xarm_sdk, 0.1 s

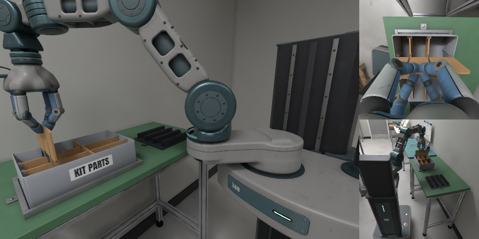R 548 -367 186, 0 0 -100, -51 -86 0, 4, tips 0 -11 155, 11 0 156, 0 12 156, -12 0 156. Base. Camera 491 216 307, -54 -80 -24, -83 56 -3
arm.set_servo_cartesian([547.8, -366.8, 185.6, 179.9, -0.1, -30.4])
arm.set_gripper_position(22)
arm.move_thumb(0.0, -11.4, 155.4)
arm.move_index(11.2, 0.0, 156.4)
arm.move_middle(0.0, 11.8, 155.9)
arm.move_ring(-11.5, 0.0, 156.0)
base.move(0.0, 0.0, 0.0)

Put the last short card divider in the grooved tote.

arm.set_servo_cartesian([547.9, -366.8, 184.5, 179.9, -0.2, -30.4])
arm.set_gripper_position(0)
arm.move_thumb(0.0, 8.7, 142.4)
arm.move_index(-23.8, 0.0, 128.8)
arm.move_middle(0.0, -21.4, 130.5)
arm.move_ring(22.7, 0.0, 129.6)
base.move(0.1, 0.0, 0.0)
